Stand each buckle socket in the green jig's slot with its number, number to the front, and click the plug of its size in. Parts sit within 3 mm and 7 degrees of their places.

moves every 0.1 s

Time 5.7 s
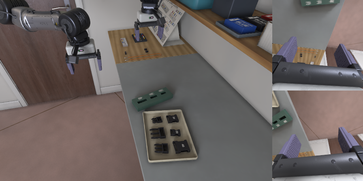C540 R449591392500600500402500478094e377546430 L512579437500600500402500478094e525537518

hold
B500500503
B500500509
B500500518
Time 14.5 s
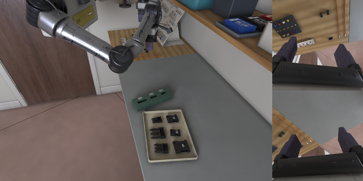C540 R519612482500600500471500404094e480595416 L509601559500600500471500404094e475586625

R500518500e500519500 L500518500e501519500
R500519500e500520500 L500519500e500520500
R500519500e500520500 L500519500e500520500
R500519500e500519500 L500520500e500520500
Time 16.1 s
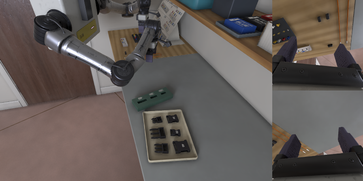C540 R519629478500600500474500404093e481611412 L509617554499600499475499403094e479604624

R506505461500496500500e497470455 L501497456497492504500e538502471
R508506450500495500463e493463449 L501496444497491505461e546502461
R508506445500493500500e487466450 L501495438497489506500e549496455
R508507443500493500500e481481457 L501495436497488506500e547489453
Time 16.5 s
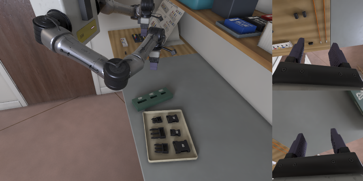C540 R523632456500600499482500402057e478597392 L510615529492599495490494401058e498604608

R508507444500493500500e478493464 L500496437497488506500e542483453
R507508445501493501500e478496469 L500496437497489506500e538477454
R508508445500494501500 L501495436497489507500e534473453
R509507443500494500500 L501495436497488507500e528479450
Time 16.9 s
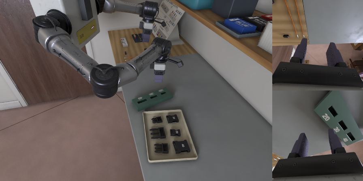C540 R527635432500600500492500400051e468594377 L511613502484598490508491401050e516595587

R508507444500493499500 L501495436498488507500e522492445
R507508444500493500500 L500495436498489507500
R507507444500494500500 L500495435498489507500
R508507445499494500500 L501495435498488507500
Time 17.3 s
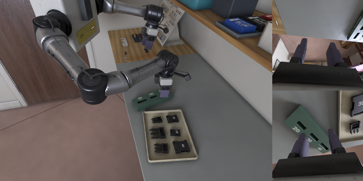C540 R530638407500600500502500400051e460593368 L511611474476596485526491404050e524592562

R509507445499493499500 L501495436498488507500
R508507447500493499500 L501496436498489507500
R507507452500494500500 L501496436498489508500
R505507462500496500500 L501495435499489508500
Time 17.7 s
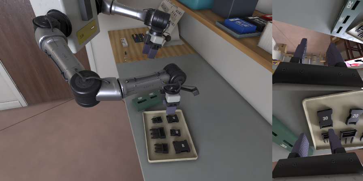C540 R534642385500600500512500401051e455592364 L512609446468592479543494410050e524592536

R504509475499497500500 L502495437499489508500
R502513487 L501496442499490507500
R501514497 L501496451500492506500
R500511501 L501497466499494505500
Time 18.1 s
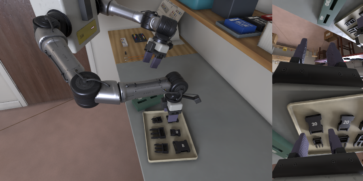C540 R535647380499600500514500401051e455593365 L513607423462589476554500416050e518588513

R500508501 L501499479499496503500
L501500491
L500500497
hold
hold
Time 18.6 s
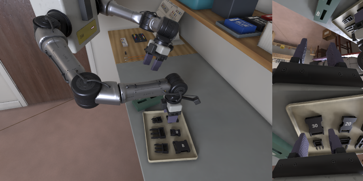C540 R535648380500600500514500401051e455594365 L513607419461588474556500417050e516587508

R500502500
R499504501501500499500
R499506502
R499506501
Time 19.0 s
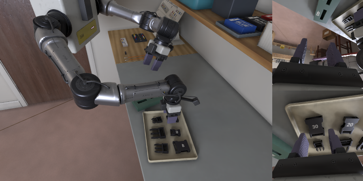C540 R535650380501600500514500401051e454595365 L513607419461588474556500417050e516587509

R500507501
R500508500
R500509500
R500509500
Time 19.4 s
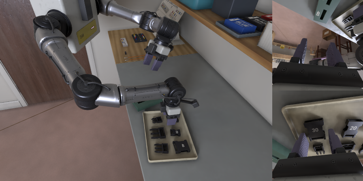C540 R535654380501600500514500401051e455597365 L513607419461588474556500417050e516587509

R500506500
R500503500
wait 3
R500500500500500500481
hold
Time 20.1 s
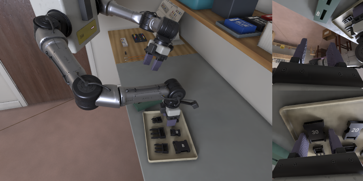C540 R535655380501600500514500401051e455597366 L513607419461588474556500417050e516587509

hold
hold
hold
hold
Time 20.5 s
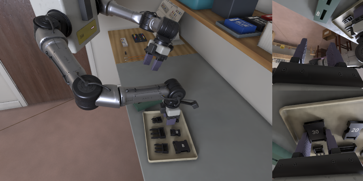C540 R535655380501600500514500401038e455597366 L513607419461588474556500417050e516587509

R500498500
R500493500500500500493
R499485501500500500504 L501498501
R498479502501499499500 L502497501
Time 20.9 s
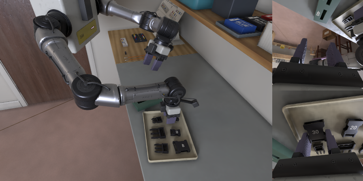C540 R534652381501600500514500401038e454596365 L513606419461588474556500417050e516587509

R494478507504497494500 L502496501
R488480516508494488500 L502495501
R479481526511490480500 L501495501
R471479535515487472500 L501496502
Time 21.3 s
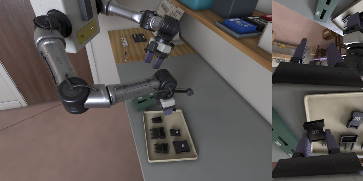C540 R529642387518598511524507403038e443595357 L514604420461588474556500417050e517586509

R466476541516485466500 L501496502
R464473544515485463500e432499479 L501497501
R465472542514487463500e439495485 L499501499
R469474537512489466500 L497507498499499500500
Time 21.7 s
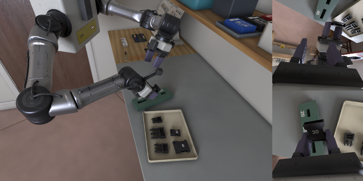C540 R514631405558571539548508413038e415595348 L514603420461588474556500417050e517586509

R475480529508492473500 L494515496
R483487520505495482500 L491521494500500500500e497509498
R491492511503497489500 L490523493
R496497504 L491522493
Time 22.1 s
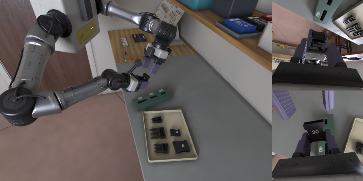C540 R506624414573548550556500417038e404595347 L511612418461588473557500418050e516590508

L492518494
L494512496
L497506499
hold
